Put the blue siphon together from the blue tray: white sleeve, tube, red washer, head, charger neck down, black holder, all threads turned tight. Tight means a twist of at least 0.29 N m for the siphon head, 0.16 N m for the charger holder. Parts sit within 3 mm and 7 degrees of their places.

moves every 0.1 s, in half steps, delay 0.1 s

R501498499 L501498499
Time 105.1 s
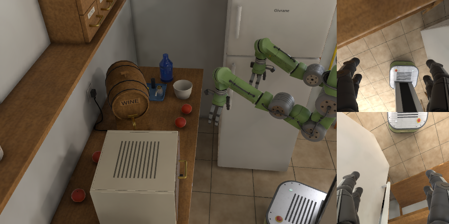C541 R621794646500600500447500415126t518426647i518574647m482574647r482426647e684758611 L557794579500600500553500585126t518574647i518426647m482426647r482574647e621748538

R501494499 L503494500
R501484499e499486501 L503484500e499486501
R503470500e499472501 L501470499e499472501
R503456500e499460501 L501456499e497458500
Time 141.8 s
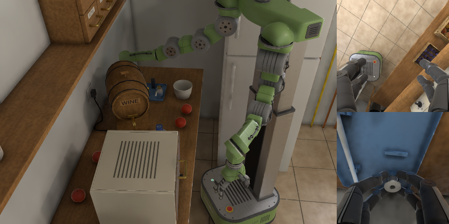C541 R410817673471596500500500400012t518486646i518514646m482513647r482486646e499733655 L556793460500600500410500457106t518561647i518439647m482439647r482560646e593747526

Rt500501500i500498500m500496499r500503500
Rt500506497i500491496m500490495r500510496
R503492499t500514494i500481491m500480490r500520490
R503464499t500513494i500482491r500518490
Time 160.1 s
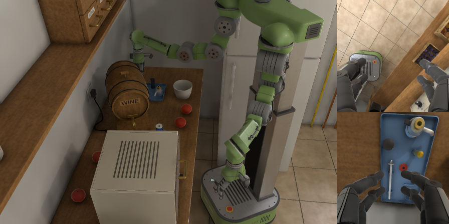C541 R444794687498600507493507400033t519476646i518524647m482524646r482476647e518742656 L556793460500600500410500457106t518561647i518439647m482439647r482560646e593747526

R473534521515510495500
hold
R501498498
hold
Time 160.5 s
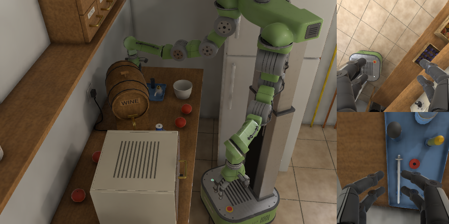C541 R439801691503599515487515402033t519476646i518524647m482524646r482476647e510739657 L555793460500600500410500457106t518561647i518439647m482439647r482560646e593747526

hold
hold
R499500497
R500500496
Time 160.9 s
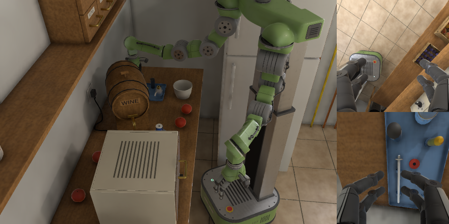C541 R439801691502599515487516402033t519476646i518524647m482524646r482476647e510740657 L556793460500600500410500457106t518561647i518439647m482439647r482560646e593747526

hold
hold
hold
hold
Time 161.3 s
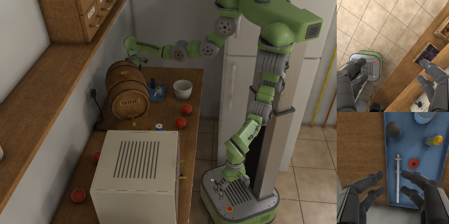C541 R439801691502599515487516402033t519476646i518524647m482524646r482476647e510740656 L556793460500600500410500457106t518561647i518439647m482439647r482560646e593747526

R503522495500502500500t500504500i500495500m500495500r500506500
R504548490
R504562490t500504500i500495500m500495500r500506500
R502560497i500499500m500499500r500502499
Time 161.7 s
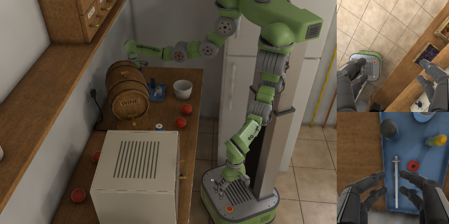C541 R439807689503599515486516402025t519479646i518520647m482520646r482481647e510741656 L556793460500600500410500457106t518561647i518439647m482439647r482560646e593747526

R503558499t500507498i500490497m500490497r500511496
R503552499t500501500i500498500m500498500r500501500
R503530499t500504499i500492498m500493498r500507498
Rt500511496i500484493m500485494r500515494
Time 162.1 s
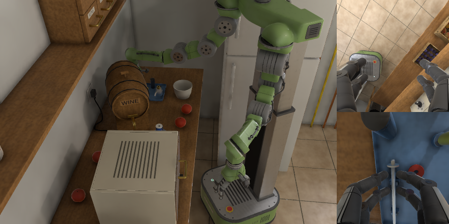C541 R439819689503599515486516402016t519483646i518515646m482515645r482486645e510743656 L556793460500600500410500457106t518561647i518439647m482439647r482560646e593747526

Rt500499501i500502501m500503501r500497501
Ri500508503m500507503r500493503
Rt500494503i500509503m500508503r500492503
Rt500498501i500504501m500504501r500496501
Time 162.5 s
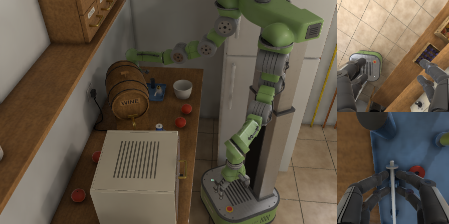C541 R439820689503599515486516402016t519484646i518515646m482515646r482485646e510743656 L556793460500600500410500457106t518561647i518439647m482439647r482560646e593747526

R502498501i500501500m500501500r500499500
hold
Rm500499500
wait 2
Rt500506500i500495500m500495500r500506500
R503496499m500495500
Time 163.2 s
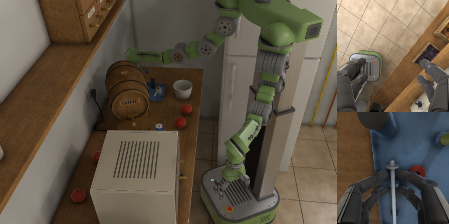C541 R439820689503599515486516402019t519483647i518517647m482517647r482483647e510743656 L556793460500600500410500457106t518561647i518439647m482439647r482560646e593747526

Rt500506500i500495500m500495500r500506500
Rt500506500i500495500m500495500r500506500
Rt500506500i500495500m500495500r500506500
Rt500501500i500499500m500499500r500506500
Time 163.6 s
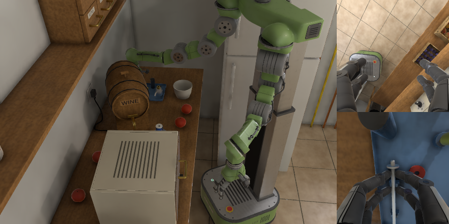C541 R439819689503599515486516402006t519490647i518512647m482512647r482490647e510743656 L556793460500600500410500457106t518561647i518439647m482439647r482560646e593747526

Rt500504497i500494497m500494497r500505497
Rt500506496i500491495m500490495r500508495
R503488499t500506497i500491496
R503466499i500492497m500492497
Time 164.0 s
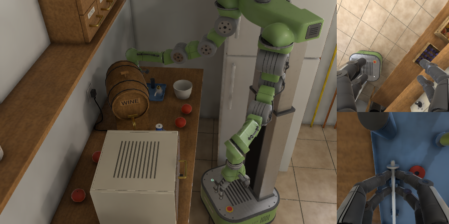C541 R439819689503599515486516402004t519491646i518511646m482511647r482491647e510743656 L556793460500600500410500457106t518561647i518439647m482439647r482560646e593747526

R503452499r500508497
R503450499
R503462499
hold
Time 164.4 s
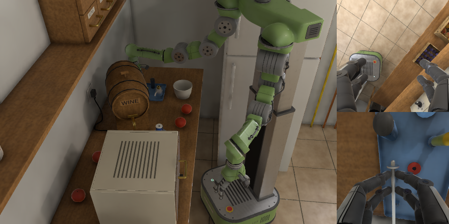C541 R439810689502599516486516402004t519491646i518511646m482511647r482491647e511743656 L556793460500600500410500457106t518561647i518439647m482439647r482560646e593747526

R502494501
hold
hold
R505464492502488504500
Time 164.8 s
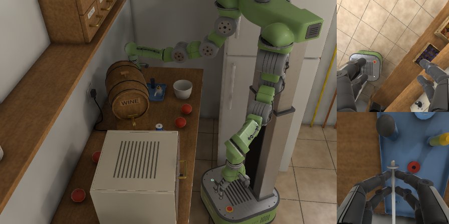C541 R439809689503599515486516402004t519491646i518511646m482511647r482491647e511742656 L556793460500600500410500457106t518561647i518439647m482439647r482560646e593747526

R506428483506476509500
R508404479508466510500
R509400478508464510500
R507396478508464510500
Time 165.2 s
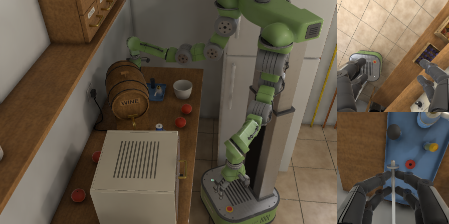C541 R439795686494598519503519402004t519491646i518511646m482511647r482491647e516744653 L556793460500600500410500457106t518561647i518439647m482439647r482560646e593747526

R507398478508464510500e517500487 Le498498499
R504398479508462510500
R507398478508462510500
R507396478508464510500
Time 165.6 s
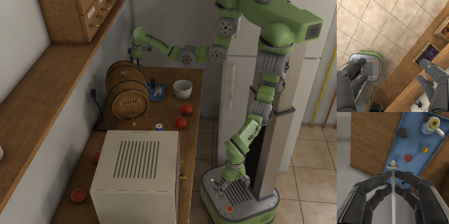C541 R440774682481596522526526407004t519491646i518511646m482511647r482491647e521744650 L556793460500600500410500457106t518561647i518439647m482439647r482560646e593746526

R508398479511464509500
R508398479514464509500
R507398478514466509500
R505398477515466510500
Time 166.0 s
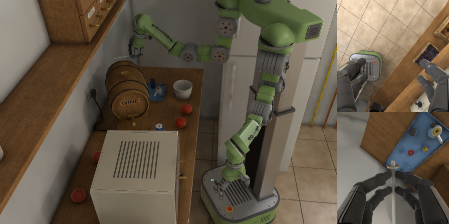C541 R441753678468592523547536419004t519491646i518511646m482511647r482491647e522740648 L556793460500600500410500457106t518561647i518439647m482439647r482560646e593746526

R506400480516466508500
R507400481518468509500
R506398480518468509500e498460492
R508402476518468509500
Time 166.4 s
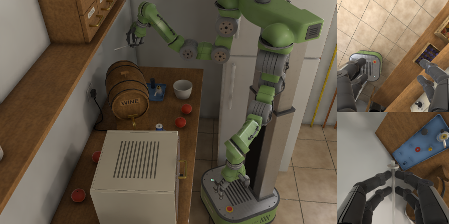C541 R441732673457586525561549438004t519491646i518511646m482511647r482491647e522733647 L556793460500600500410500457106t518561647i518439647m482439647r482560646e593746526

R507404474518468509500
R505418465520468510500
R503430454520468510500
R502450440522470509500
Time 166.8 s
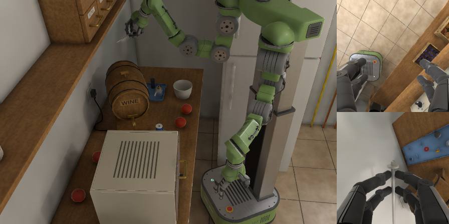C541 R442713667445580526569560461004t519491646i518511646m482511647r482491647e521726645 L556793460500600500410500457106t518561647i518439647m482439647r482560646e593746526

R501464427524472508500
R499482415524472508500
R499490405525472509500
R497498399527472510500
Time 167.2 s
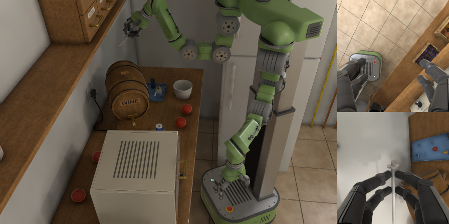C541 R441707651435572526571569487004t519491646i518511646m482511647r482491647e520728637 L556793460500600500410500457106t518561647i518439647m482439647r482560646e593746526

R498500397527474510500
R502502400525474509500
R506502400526474507500
R512500401528476508500
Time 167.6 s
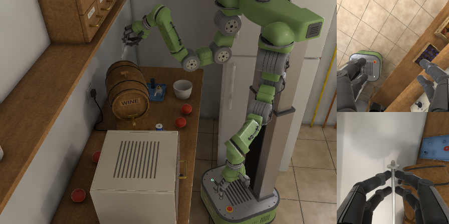C541 R440707629426562526566574514004t519491646i518511646m482511647r482491647e520736624 L556793460500600500410500457106t518561647i518439647m482439647r482560646e593746526

R517500402530478509500
R523500403531478510500
R527502404531480510500
R529502405532480509500
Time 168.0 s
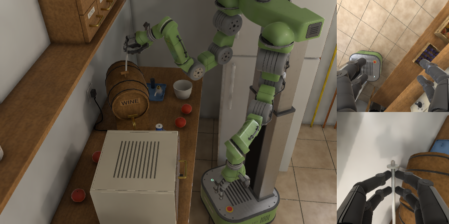C541 R444707608418551526557571540004t519491646i518511646m482511647r482491647e525742612 L556793460500600500410500457106t518561647i518439647m482439647r482560646e593746526

R532502404532480509500
R534506408532482509500
R536512412532482509500
R538524417532484509500
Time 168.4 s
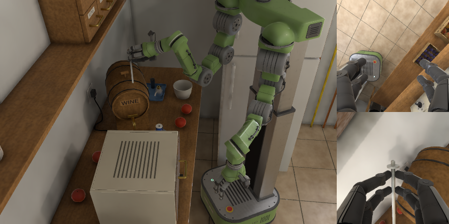C541 R450707588412540525546562563004t519491646i518511646m482511647r482491647e534746603 L556793460500600500410500457106t518561647i518439647m482439647r482560646e593746526

R542532422534486510500
R545544429534488510500
R547554433534488510500
R550558439534490510500
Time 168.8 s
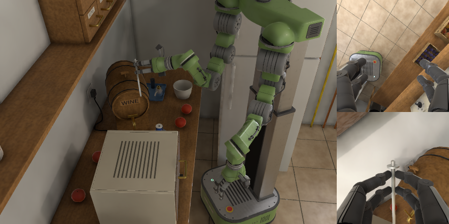C541 R459715571407528525536547581004t519491646i518511646m482511647r482491647e544752601 L556793460500600500410500457106t518561647i518439647m482439647r482560646e593746526

R553562439537490509500
R552564440537490509500
R552564440536490511500
R552564440536490511500
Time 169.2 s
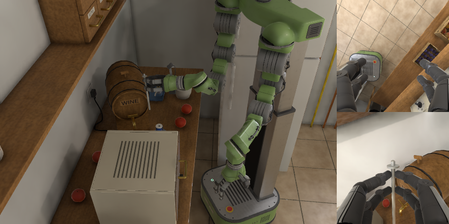C541 R469727558404515524527526593004t519491646i518511646m482511647r482491647e554758603 L556793460500600500410500457106t518561647i518439647m482439647r482560646e593746526

R550562439534492510500
R546556446532492509500
R540546455527492505500
R525528475517494503500
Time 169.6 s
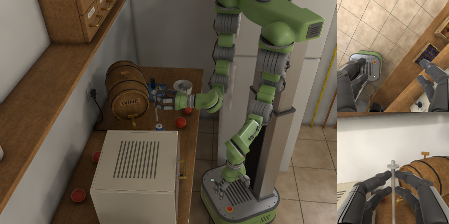C541 R479740545402503520520503598004t519491646i518511646m482511647r482491647e559761604 L556793460500600500410500457106t518561647i518439647m482439647r482560646e593746526

R509508494
R501500503
hold
hold
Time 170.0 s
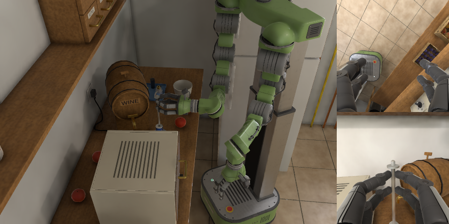C541 R481742543402501518518499598004t519491646i518511646m482511647r482491647e560762604 L556793460500600500410500457106t518561647i518439647m482439647r482560646e593746526

hold
R501498506
hold
hold
Rt500504499m500491497
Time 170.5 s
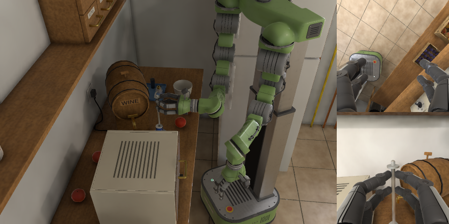C541 R481742543402501518518499598004t519491646i518511646m482511647r482491647e560762604 L556793460500600500410500457106t518561647i518439647m482439647r482560646e593746526

hold
hold
R499508502
R499516502
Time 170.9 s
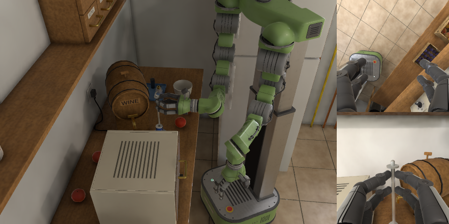C541 R481742543402501518518499598004t519491647i518511646m482510647r482491647e560762604 L556793460500600500410500457106t518561647i518439647m482439647r482560646e593746526

R499514502
hold
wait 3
R502498501
hold
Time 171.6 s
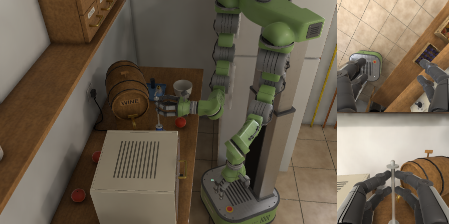C541 R480744543402501518518499598004t519491647i518511646m482510647r482491647e560762604 L556793460500600500410500457106t518561647i518439647m482439647r482560646e593746526

R502502501
R502508504
R502514504
hold
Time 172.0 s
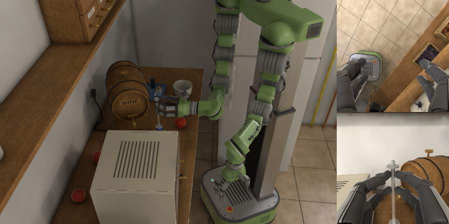C541 R480745543402501518518499598004t519491647i518511646m482510647r482491647e560762604 L556793460500600500410500457106t518561647i518439647m482439647r482560646e593746526

hold
hold
R501536503
R501574503
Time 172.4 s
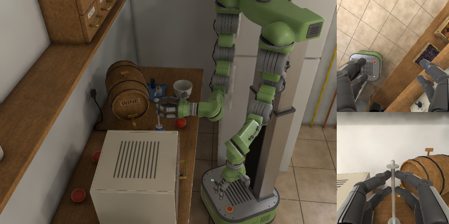C541 R480747543402501518518499598004t519491647i518511646m482510647r482491647e561762605 L556793460500600500410500457106t518561647i518439647m482439647r482560646e593746526

R500592504
R501580503499500502500
R502552504t500506497i500493497
R502518504500500500500
